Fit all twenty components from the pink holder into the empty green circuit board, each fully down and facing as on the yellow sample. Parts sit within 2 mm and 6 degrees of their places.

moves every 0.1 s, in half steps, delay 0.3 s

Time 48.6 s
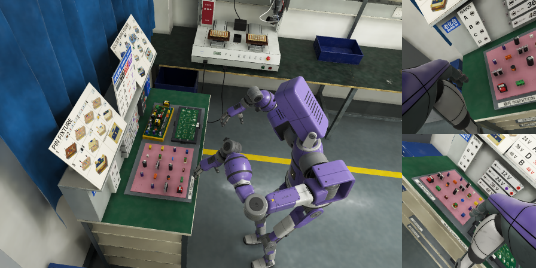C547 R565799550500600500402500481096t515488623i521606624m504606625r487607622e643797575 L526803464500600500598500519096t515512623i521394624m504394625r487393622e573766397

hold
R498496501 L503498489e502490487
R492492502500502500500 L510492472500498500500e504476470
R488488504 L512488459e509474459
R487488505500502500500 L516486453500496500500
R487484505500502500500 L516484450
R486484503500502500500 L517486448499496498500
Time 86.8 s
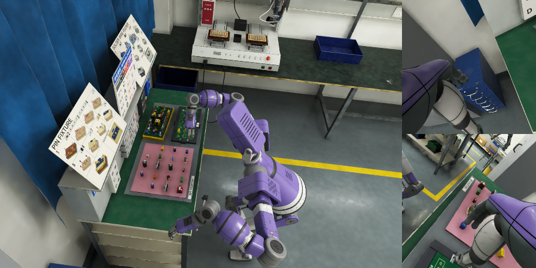C547 R505841567495600498493498400054t515513625i524581626m506581626r490540566e575806608 L500821395500600500598500519096t515512623i521394624m504394625r487393622e587787359

R459500447500524500500t500503499i499499499m500498499
R447504434500536500500t500508499i499496499m500496499r500500498
R442508425499546498500t500502500i500496500m500495500r500499500
R440510421499554498500t500503500i500496500m500496500r500500501
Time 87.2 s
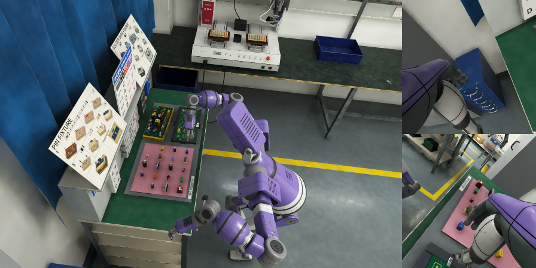C547 R503841564495600499489498401045t515516625i524576626m506577626r490540566e574807607 L500821394500600500598500519096t515512623i521394624m504394625r487393622e587787359

R443510427500556500500t500499500i500501500m500501500r500500501
R448508431500558500500t500505499i500498499m500499499r500501499e454496480
R450508436500558500500t500501500i500498500m500498500r500501500
R452506440498558501500t500501500i500499500m500499500r500499500
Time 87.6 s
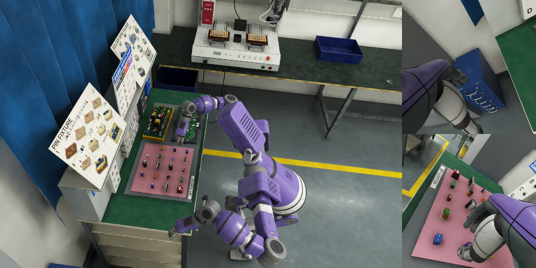C547 R491842548497600500458499409035t515522624i524571625m506571625r490540566e564809604 L500821394500600500598500519096t515512623i521394624m504394625r487393622e587787359

R452508440498558501500t500504500i500498500m500498500r500500499
R454508439497558499500t500500501i500500501m500499500r500499500
R450508436499558498500t500501500i500499500
R446510432500558500500t500498500i500501500r500500501
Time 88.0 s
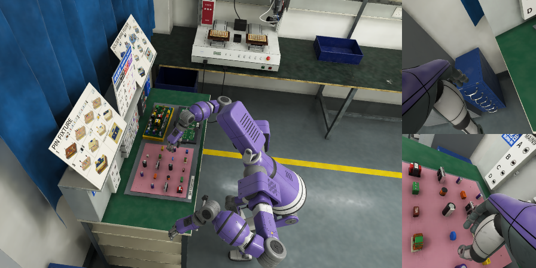C547 R480844535498600502424499435032t515524624i524570625m506571625r490541566e554808599 L500821394500600500598500519096t515512623i521394624m504394625r487393622e587787359

R440510426500558500500e420500419
R438512422500556500500e418494402
R441516423501548502500
R449524433501538502500
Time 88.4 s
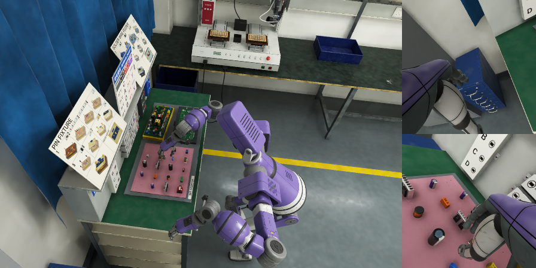C547 R470846521500600501404500471030t515525624i524569625m506570625r490540566e539809587 L500821394500600500598500519096t515512623i521394624m504394625r487393622e587787359

R464530456499524503500
R479534475498512501500i500499500
R492522493500504500500
R498508497
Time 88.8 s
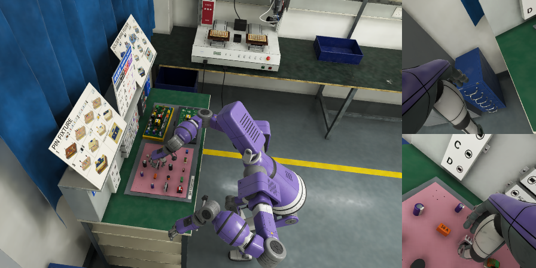C547 R458849505501600500400501505031t515524624i524570625m506570625r490540566e524809567 L500821394500600500598500519096t515512623i521394624m504394625r487393622e587787359

hold
hold
hold
hold
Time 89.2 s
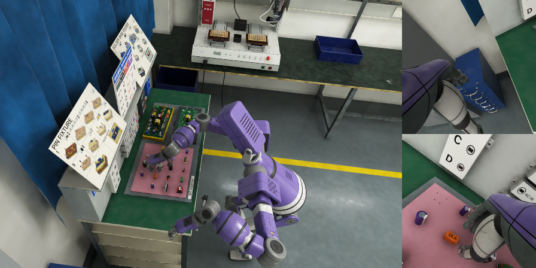C547 R455854502500600500401500511031t515524624i524570625m506570625r490540566e522812562 L500821394500600500598500519096t515512623i521394624m504394625r487393622e587787359

R499502503
hold
R499500503
hold
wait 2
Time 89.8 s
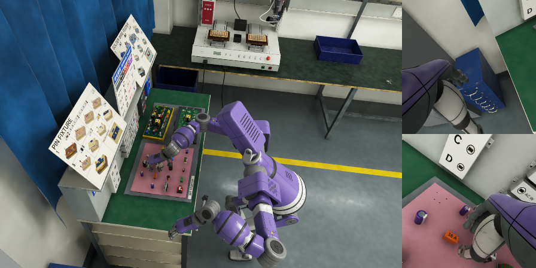C547 R455854502500600500401500511031t515524624i524569625m506570625r490540566e522812562 L500821394500600500598500519096t515512623i521394624m504394625r487393622e587787359

R498518485t500504500i500496500m500496500
R496534472
R496538472i500495500m500496500
R497530483t500503500i500495500m500496500
R499516494t499503500i500495500m500496500
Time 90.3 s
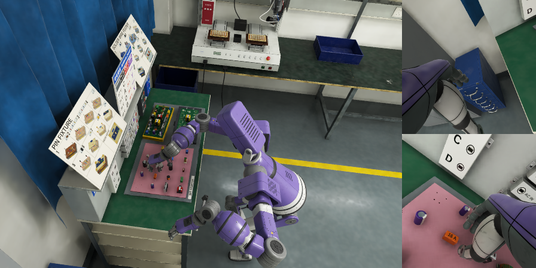C547 R454855501500600500401500511029t515524624i524569625m506569625r490540566e522812562 L500821394500600500598500519096t515512623i521394624m504394625r487393622e587787359

Ri500495500m500496500
Rt500503500i500495500m500496500
R500500500t500503500i500495500m500496500
Rt500504500i500495500m500496500
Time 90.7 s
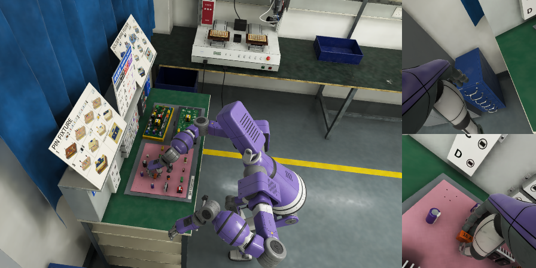C547 R454861497500600500401500511019t515529624i524562625m506563625r490540566e521816558 L500821394500600500598500519096t515512623i521394624m504394625r487393622e587787359

Rt500504500i500500499m500496500
Rt500499500i500500499m500496500
R502498499t500503499i499496499m500499499
R500486500t501508498i499493499m500498498r500500498e498486501
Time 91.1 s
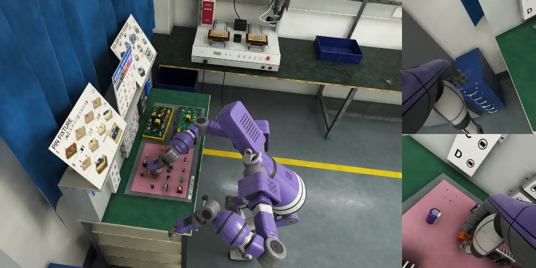C547 R454861497500600500401500511011t515532624i524557626m506558625r490540566e521816558 L500821394500600500598500519096t515512623i521394624m504394625r487393622e587787359

R501470502t501513496i499492498m500497497r500500497
R504448507m500496498r500500497
R506438519r500500497
R516454553t502511497m500495498r500500497
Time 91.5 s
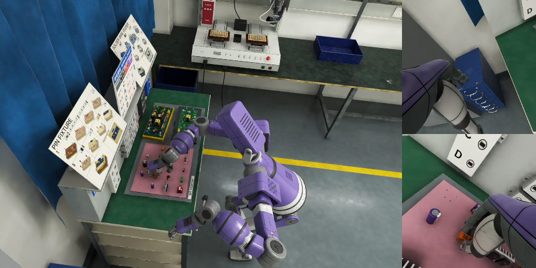C547 R454860497500600500401500511010t515532624i524557626m506557625r490540566e521815558 L500821394500600500598500519096t515512623i521394624m504394625r487393622e587787359

R525476589r500500497e538486580
R533492608500500500500e553494594
R534494609r500501497e561500592
R535496611e568502588
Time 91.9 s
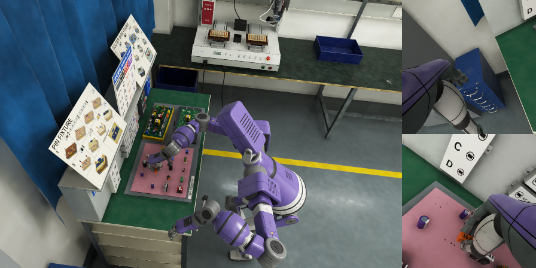C547 R456849502500600500401500511009t515533624i524556626m507558625r490540561e522810563 L500821394500600500598500519096t515512623i521394624m504394625r487393622e587787359

R533496612e570496580
R534496609m499495498r500501498e576494574
R534496609e575494564
R535496611e578494557
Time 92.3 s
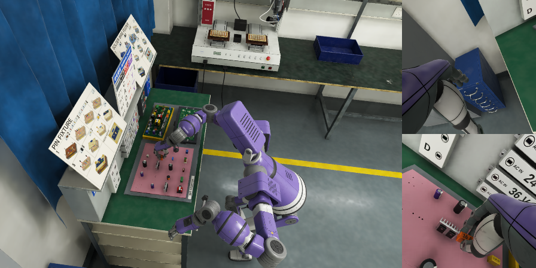C547 R463848526499600500401499511009t515533624i524556626m507558625r490541558e534809582 L500821394500600501598500519096t515512623i521394624m504394625r487393622e587787359

R533496608e578492550
R532496610
R534496609
R535496611
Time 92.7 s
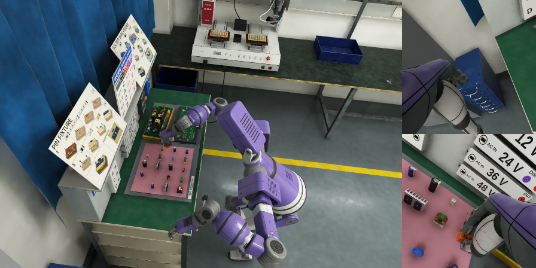C547 R470847549500600500401500511009t515533624i524556626m506558625r490542556e551808597 L500821394500600500598500519096t515512623i521394624m504394625r487393622e587787359

R534496609
R534496609
R533500608
R527512590
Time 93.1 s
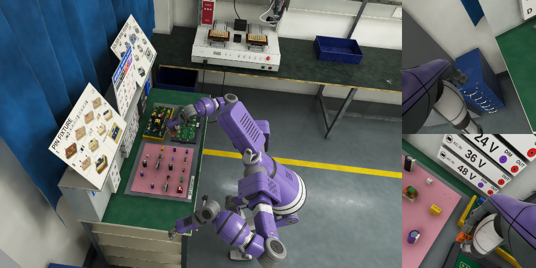C547 R477846573500600500401500511009t515533624i524556626m506558625r490542556e568807605 L500821394500600500598500519096t515512623i521394624m504394625r487393622e587787359

R521528571
R512540542
R503542514
R501528502t503511497r500501500
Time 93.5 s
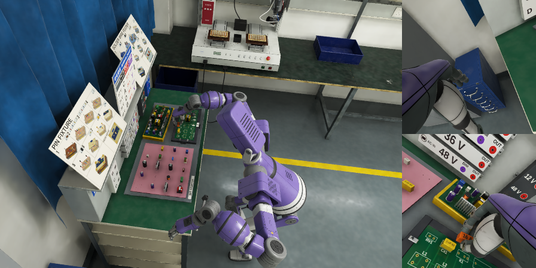C547 R484847594500600500401500511009t515533624i524556626m506558625r490542556e581805609 L500821394500600500598500519096t515512623i521394624m504394625r487393622e587787359

hold
hold
hold
hold
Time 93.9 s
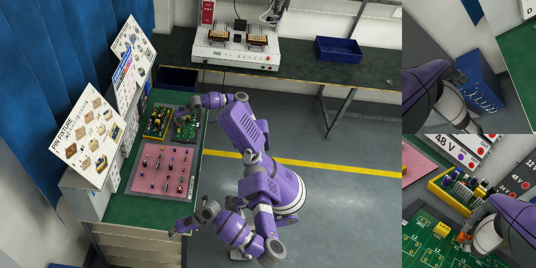C547 R485854600500600500401500511009t515533624i524556626m506557625r490542556e584806609 L500821394500600500598500519096t515512623i521394624m504394625r487393622e587787359

R498508501497508499500
R497516502494514497500
R497516502494512497500
R498512501
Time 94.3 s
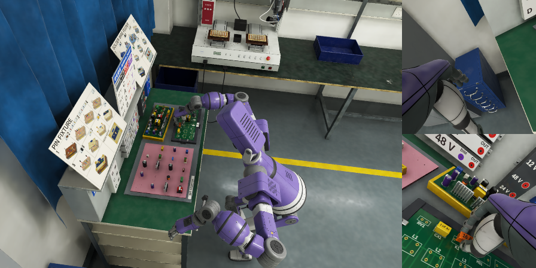C547 R485854600500600500401500511009t515533624i524556626m506557625r490543556e584806609 L500821394500600500598500519096t515512623i521394624m504394625r487393622e587787359

R500510500
R500510500
hold
hold
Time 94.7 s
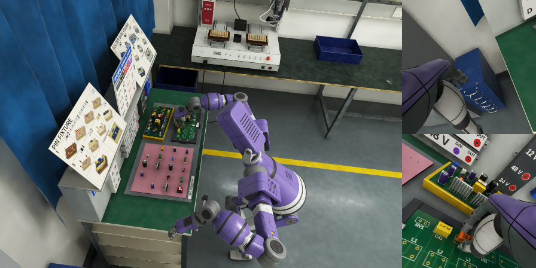C547 R485858600501600496402502518009t515533624i524556626m506557625r490543556e583807609 L500821394500600500598500519096t515512623i521394624m504394625r487393622e587787359

hold
Rt501506498i499497499m500498499
Rt499500500i500499500m500499500
Rt500499500i500501500m500501500
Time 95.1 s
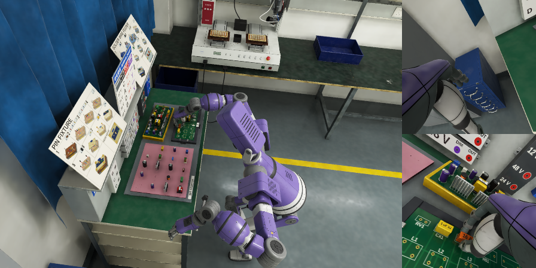C547 R485859600501600496402502518009t515533624i524556626m506557625r490543556e583807609 L500821394500600500598500519096t515512623i521394624m504394625r487393622e587787359

Rt500499500i500502500m500502500
Rt501498500i500503500m500503500
Rt500497500i500503500m500503500
Rt500494500i500509500m500507500r500499504
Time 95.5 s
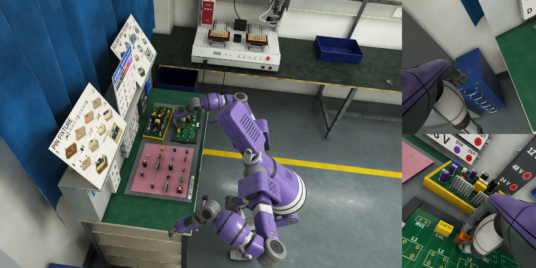C547 R485858600501600496402502518012t515531624i525557626m506558625r490543556e583807609 L500821394500600500598500519096t515512623i521394624m504394625r487393622e587787359

Rt500497500r500498506
Rr500497507
Ri499502500r500499505
R500492496r500500504
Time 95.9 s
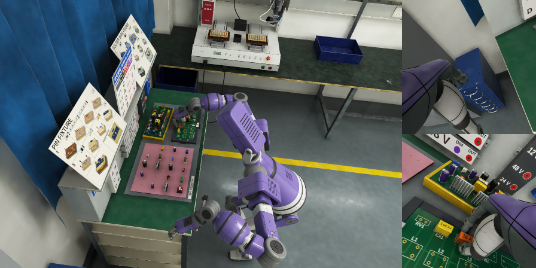C547 R485859600501600496402502518022t515527624i525563626m506564625r490542558e583807609 L500821394500600500598500519096t515512623i521394624m504394625r487393622e587787359

R500476491r500500502
R497464474
R494464448501498502500
R492474424e476492498
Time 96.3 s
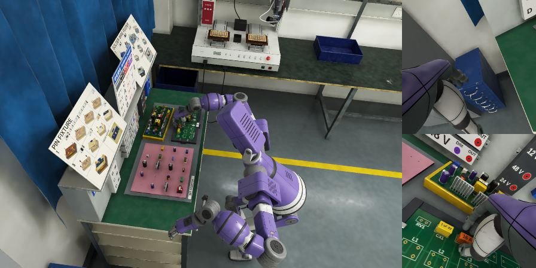C547 R485857600501600496402502518025t515526624i524567626m506566625r490540565e583807609 L500821394500600500598500519096t515512623i521394624m504394625r487393622e587787359

R491484406502498499500e467498493
R489488398502496499500e453504490
R489494394502496499500e450504489
R489494394501496502500e446506485
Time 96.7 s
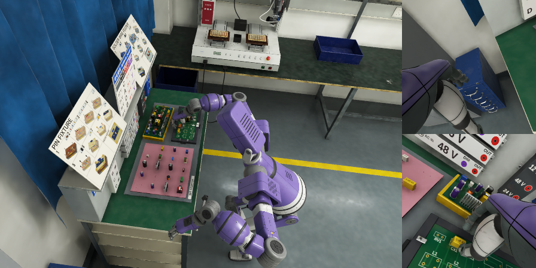C547 R484851587501600497402501517025t515526624i524567626m506566625r490540566e580806608 L500821394500600500598500519096t515512623i521394624m504394625r487393622e587787359

R489494394501496502500e437510478
R489494394503496501500e434508475
R489496394e427506468
R491500402500498500500e433506466
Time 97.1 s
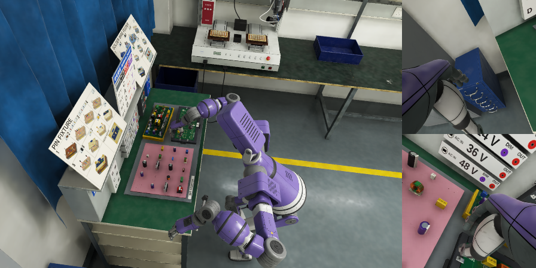C547 R481849565500600499401500515025t515526624i524567626m506566625r490540566e570807606 L500821394500600500598500519096t515512623i521394624m504394625r487393622e587787359

R491504411500496500500
R493514435
R495524459
R499524482
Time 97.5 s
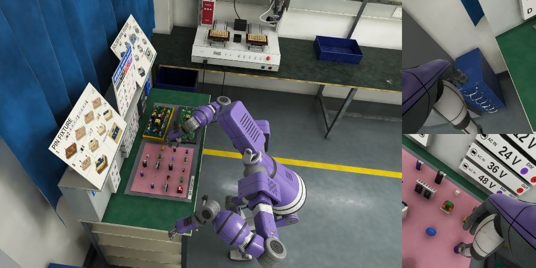C547 R479849543500600500401500513025t515526624i524567626m506566625r490540566e555808599 L500821394500600500598500519096t515512623i521394624m504394625r487393622e587787359

R501514493
hold
hold
R499516487t500503500i500496499m500498500
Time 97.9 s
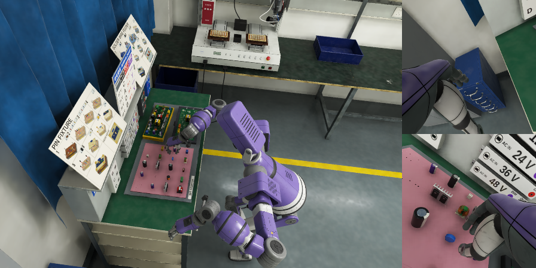C547 R479853536500600500401500512025t515526624i524567626m506566625r490540566e548811594 L500821394500600500598500519096t515512623i521394624m504394625r487393622e587787359

R498534471t500505500i500494499m500496500
R499538473i500495500
R499530482t500504500i500496500m500496500
R501516493t500504500i500496500m500496500
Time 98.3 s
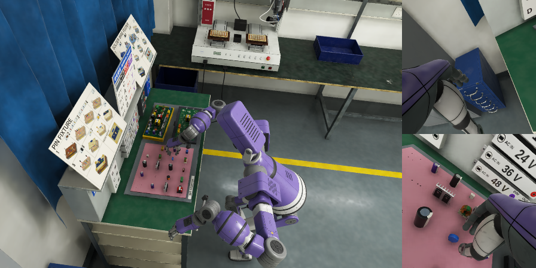C547 R478855534500600500401500511022t515528624i524565625m506565625r490540566e547812594 L500821394500600500598500519096t515512623i521394624m504394625r487393622e587787359

Rt500504500i500495500m500496500
Rt500504500i500496500m500496500
Rt500504500i500495500m500496500
Rt500504500i500495500m500496500
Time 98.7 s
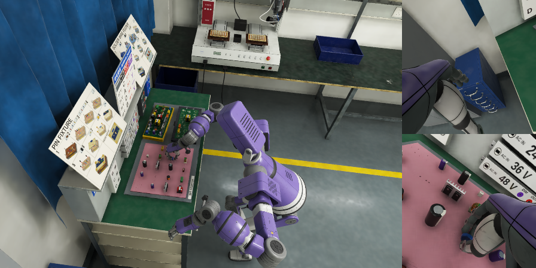C547 R478860530500600500401500511012t515533624i524559625m506560625r490540566e544815591 L500821394500600500598500519096t515512623i521394624m504394625r487393622e587787359

Rt499500500m500495500
Rt500504498i499499499m500499499
R500498500t501509497i499498498m500498498r500500498
R500488500t501514496i499497498m499497498r500500497
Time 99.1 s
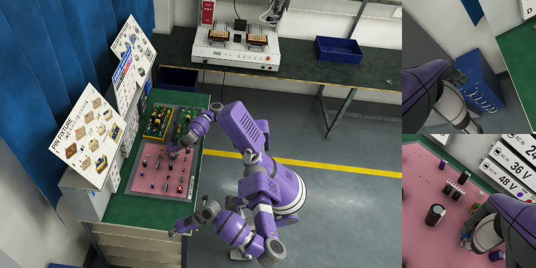C547 R478860530500600500401500511005t515536625i524555626m506556625r490540566e545815591 L500821394500600500598500519096t515512623i521394624m504394625r487393622e587787359

R500474504t501511496i499495498r500500497
R502460520t501510497i499494498m499495498r500500497e512476514
R504454539i499493498r500500497e524470523
R506460568e545472535
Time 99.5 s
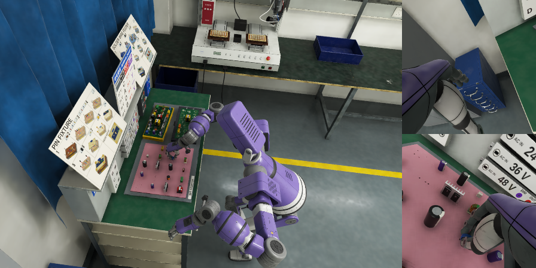C547 R478858530500600500401500511003t515538624i524556625m506556625r490540563e545815592 L500821394500600500598500519096t515512623i521394624m504394625r487393622e587787359

R511472593r500501497
R510484604
R510492609
R511496606r500501498
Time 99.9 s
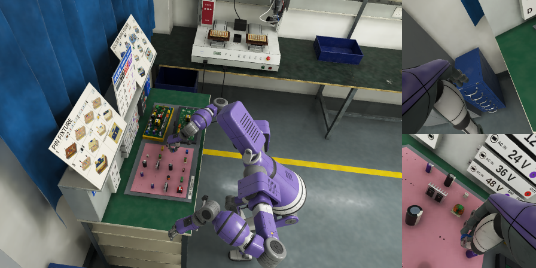C547 R479850541500600500401500511003t515538624i524555625m506556625r490540560e550809596 L500821394500600500598500519096t515512623i521394624m504394625r487393622e587787359

R510498609
R510508595
R508518580r500501499
R506528552
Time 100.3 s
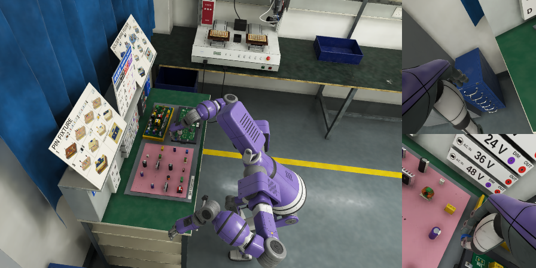C547 R482848564500600500401500511003t515538624i524555625m506556625r490542557e566808605 L500821394500600500598500519096t515512623i521394624m504394625r487393622e587787359

R503532526
R500522509
R499508503
hold
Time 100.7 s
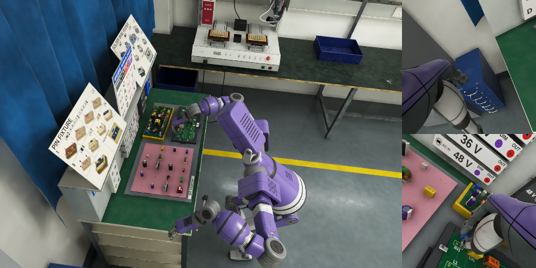C547 R483853579500600500401500511003t515538624i524555625m506556625r490543556e576807608 L500821394500600500598500519096t515512623i521394624m504394625r487393622e587787359

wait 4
R501500497
hold
R500500500
hold
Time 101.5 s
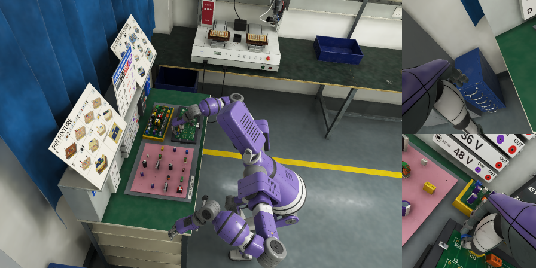C547 R483855579500600500401500511003t515538624i524555625m506556625r490543556e576808608 L500821394500600500598500519096t515512623i521394624m504394625r487393622e587787359

hold
R500502500500504500500
R500504500497510499500
R500506500497512499500
R498506501497510499500
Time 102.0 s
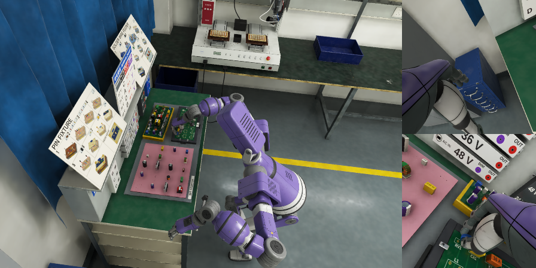C547 R483855579500600500401500512003t515538624i524555625m506556625r490543556e576808608 L500821394500600500598500519096t515512623i521394624m504394625r487393622e587787359

R500506500497506499500
R500508500
R500510500
R500510500
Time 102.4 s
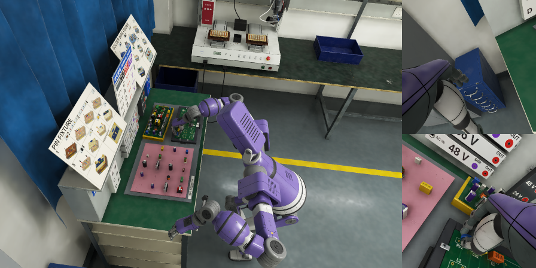C547 R483856579501600498402501519003t515538624i524555625m506556625r490543556e576808607 L500821394500600500598500519096t515512623i521394624m504394625r487393622e587787359

R500508500
hold
hold
hold
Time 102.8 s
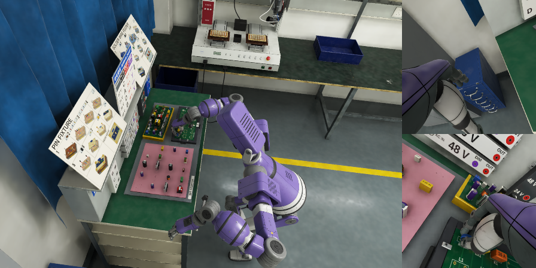C547 R483858579501600497402501520003t515538624i524555625m506556625r490543556e576809607 L500821394500600500598500519096t515512623i521394624m504394625r487393622e587787359

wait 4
Rt500505499i499497499m500498499
Rt499500500i500499500m500499500
Rt500499500i500501500m500501500
Rt500499500i500502500m500502500
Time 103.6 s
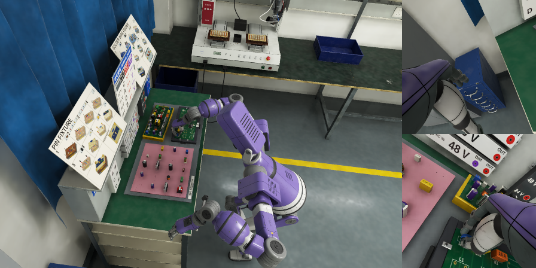C547 R483858579501600497402501520003t515538624i524555625m506556625r490543556e576809607 L500821394500600500598500519096t515512623i521394624m504394625r487393622e587787359

Rt500498500i500503500m500503500
Rt500497500i500503500m500503500
Rt500492500i500509500m500508500r500499504
Rt500487500i500514500m500513500r500498506
